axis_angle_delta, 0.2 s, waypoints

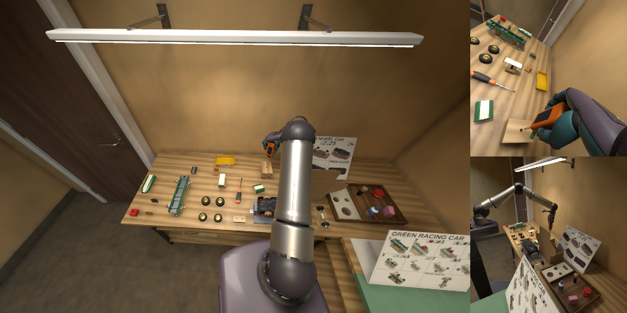R 666 -172 252, 0 -3 -100, 53 85 -2, 36, tips 17 21 124, 20 72 125, 3 72 125, -13 70 121, -28 67 109. Base. Camera 23 141 926, 67 -10 -74, -15 -99 0

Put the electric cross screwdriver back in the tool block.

position: -0.1 -0.2 -2.2; gripper: 2.1; thumb: 0.1 3.4 -1.2; index: 0.0 -2.1 -0.6; middle: 0.0 -0.9 -0.3; ring: 0.1 -0.4 -0.1; little: 0.0 0.0 0.0
base: 0.0 0.0 0.0
